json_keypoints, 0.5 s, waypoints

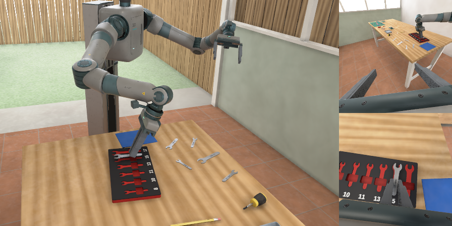R 412 -744 39, -37 -21 -91, -50 87 0, 14. L 662 12 258, 13 -83 -53, -97 -22 10, 128. Camera 820 -1690 692, -25 87 -42, 96 29 4
{"right": {"points": [456.2, -718.4, 148.2, 420.9, -758.7, 39.4, 403.8, -728.7, 39.3]}, "left": {"points": [646.2, 111.6, 322.2, 590.5, -4.9, 265.5, 734.1, 27.9, 250.6]}}

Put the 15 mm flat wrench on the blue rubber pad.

{"right": {"points": [426.3, -597.6, 168.5, 386.9, -631.0, 59.7, 377.1, -613.6, 59.7]}, "left": {"points": [645.9, 112.1, 322.1, 590.4, -4.5, 265.5, 733.9, 28.2, 250.7]}}
